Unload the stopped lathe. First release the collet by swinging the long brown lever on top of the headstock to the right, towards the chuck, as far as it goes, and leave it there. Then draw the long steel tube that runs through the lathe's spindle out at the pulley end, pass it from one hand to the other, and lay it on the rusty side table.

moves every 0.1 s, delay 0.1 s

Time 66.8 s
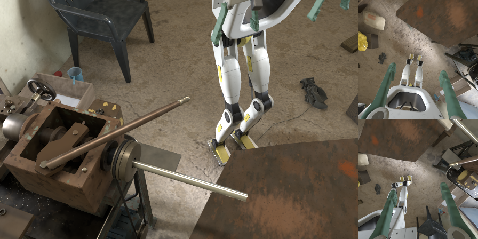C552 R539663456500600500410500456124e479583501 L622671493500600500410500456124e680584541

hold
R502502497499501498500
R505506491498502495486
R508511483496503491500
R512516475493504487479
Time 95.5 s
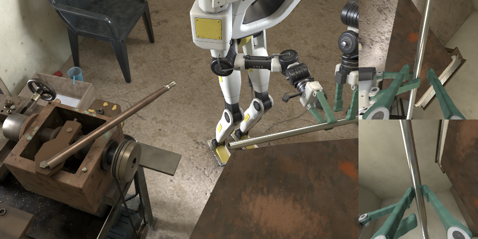C552 R629737425524500403499600500023e545755527 L641733431509592461523460411052e685637505

L502519493
L501512496
L500507497e504510500
hold
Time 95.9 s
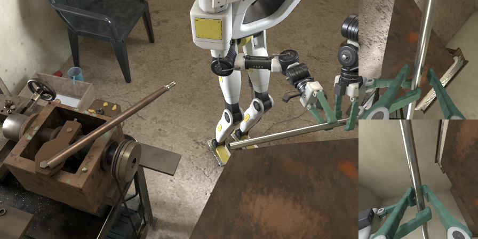C552 R629737425524500403499600500023e545755527 L642740428509591461522460411052e684642504

R500499500
hold
L499500501500500500460
L500500501500500500460
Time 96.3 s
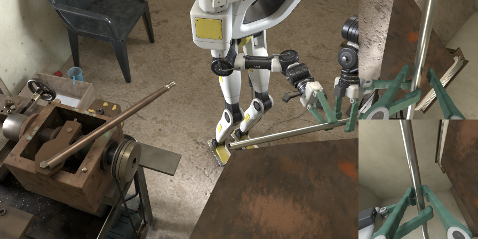C552 R629737425524500403499600500023e545755527 L642741427509591461523460411052e684643504

L500500501500500500460
L500500500500500500460
L500500500499500500465
hold
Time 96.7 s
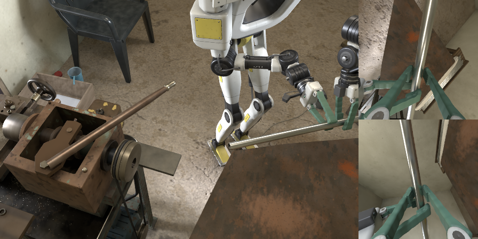C552 R629737425524500403499600500023e545755527 L642741428509592461523460411018e684643504

hold
hold
hold
hold
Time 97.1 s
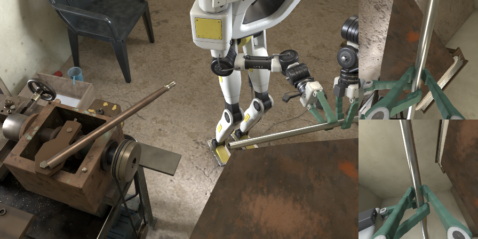C552 R629737425524500403499600500023e545755527 L642741428509591460522459412017e685643504

R500499501500500499529
hold
hold
hold
hold
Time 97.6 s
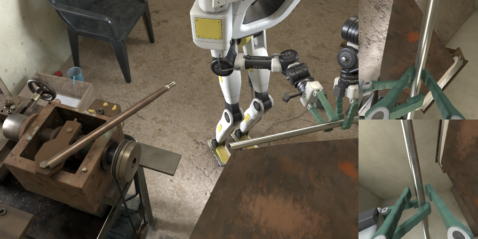C552 R630737425524500403500600500053e545755527 L642742427509591460523459412017e685643504

hold
R498500505
R496500514
R490498527
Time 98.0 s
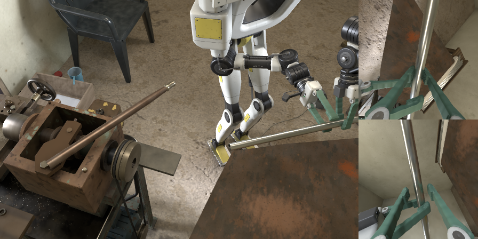C552 R629737427524500403500600500052e544756529 L642742427509591460523459412017e685643504

R483495538500499500500e479503521
R473487537500498500500e467504512
R463478524500496500500e458503504
R460473512500495500500e456502499 L499498500
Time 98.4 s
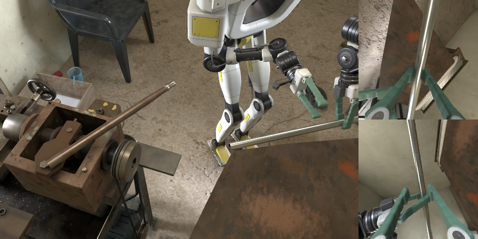C552 R618732441528501404500600501052e532757535 L642741428509591460523459412017e685643504

R463473506499495500500
R471479504499497499500
R481486502499498499500
R490492501
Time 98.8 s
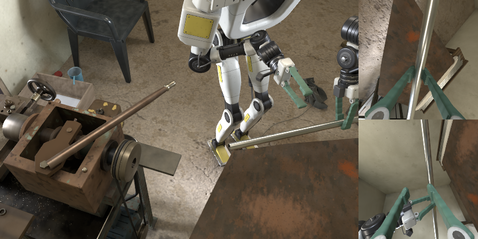C552 R606723443534500406500600501052e518757535 L641741427509591460523459412017e684643504

hold
R499499500
hold
hold
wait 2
